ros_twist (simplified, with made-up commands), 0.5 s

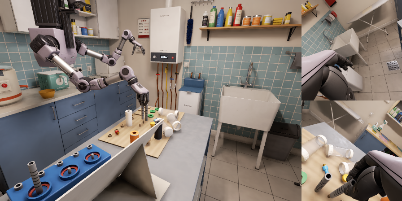R 674 -320 151, 1 1 -100, 89 -45 0, 9, tips 16 34 125, 21 58 125, 5 59 126, -11 40 61, -27 38 56. L 592 425 424, 0 0 -100, -100 0 0, 96, tips 15 12 123, 26 -105 124, 5 -106 125, -16 -106 122, -40 -102 103. Base. Camera 717 -1247 496, 1 94 -33, 100 0 1

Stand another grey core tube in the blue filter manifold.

right_twist: {linear: {x: -0.093, y: -0.168, z: 0.069}, angular: {x: 0.00, y: 0.00, z: -0.28}}
right_gripper: {position: 0.000}
right_thumb: {thumb_x: 0.001, thumb_y: 0.012, thumb_z: -0.005}
right_index: {index_x: -0.001, index_y: -0.007, index_z: -0.002}
right_middle: {middle_x: 0.000, middle_y: -0.007, middle_z: -0.003}
right_ring: {ring_x: 0.000, ring_y: 0.002, ring_z: -0.007}
right_little: {little_x: 0.000, little_y: 0.002, little_z: -0.005}
left_twist: {linear: {x: 0.000, y: 0.000, z: 0.000}, angular: {x: 0.00, y: 0.00, z: 0.00}}
left_gripper: {position: 0.096}
left_thumb: {thumb_x: 0.000, thumb_y: 0.000, thumb_z: 0.000}
left_index: {index_x: 0.000, index_y: 0.000, index_z: 0.000}
left_middle: {middle_x: 0.000, middle_y: 0.000, middle_z: 0.000}
left_ring: {ring_x: 0.000, ring_y: 0.000, ring_z: 0.000}
left_little: {little_x: 0.000, little_y: 0.000, little_z: 0.000}
cmd_vel: {linear: {x: 0.000, y: 0.000}, angular: {z: 0.000}}
